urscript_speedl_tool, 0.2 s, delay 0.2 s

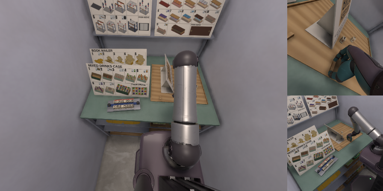R 315 818 494, 0 100 -1, 5 1 100, 22, tips 16 20 124, 16 69 125, 6 45 63, -10 43 55, -22 42 51. Base. Head 3 57. Camera 842, 0 84 54, 100 0 0

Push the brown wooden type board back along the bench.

speedl(in_tool([0.000, 0.000, 0.000, 0.00, 0.00, 0.00]), a=5)
rq_move(178)
set_thumb([-0.001, -0.023, 0.001])
set_index([-0.005, 0.024, 0.001])
set_middle([0.000, 0.000, 0.000])
set_ring([0.000, 0.000, 0.000])
set_little([0.000, 0.000, 0.000])
set_base([0.000, 0.000, 0.00])
set_head([0.00, 0.00])
